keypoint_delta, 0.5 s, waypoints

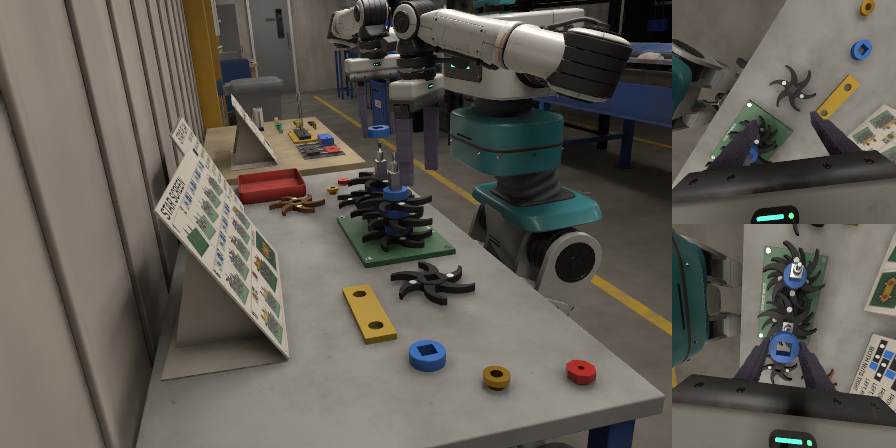R 81 233 1238, 1 100 1, -98 1 -19, 52. L 133 258 943, 0 100 0, -54 0 -84, 97. Base. Camera 1272, -3 35 94, 100 8 0

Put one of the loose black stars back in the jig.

R501500480489500495508499499 L509620453484500510515501486 B500500500
